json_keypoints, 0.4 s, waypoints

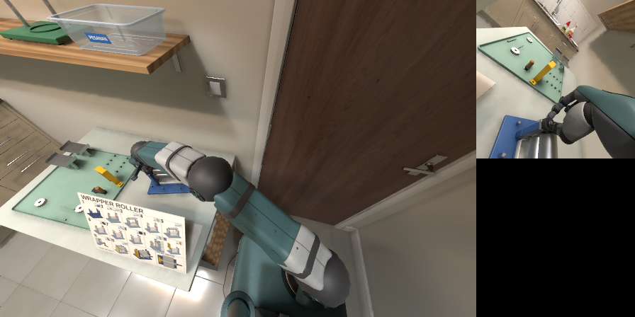R 321 705 161, 9 -1 -100, 26 97 1, 0, tips 5 46 119, 22 61 125, 6 44 66. Base. Camera 12 190 803, 59 13 -80, 21 -98 0
{"arm": {"points": [311.1, 706.4, 280.7, 318.8, 695.4, 161.0, 324.0, 714.8, 161.3], "thumb": [5.1, 45.6, 118.9], "index": [22.4, 60.6, 124.9], "middle": [6.2, 43.6, 66.1]}, "base": [0.0, 0.0, 0.000]}

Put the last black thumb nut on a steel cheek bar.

{"arm": {"points": [330.7, 697.5, 278.2, 317.2, 693.2, 158.6, 326.8, 710.7, 158.6], "thumb": [14.4, 32.7, 124.7], "index": [16.0, 62.2, 126.0], "middle": [6.2, 43.7, 74.4]}, "base": [-0.1, 0.0, 0.000]}
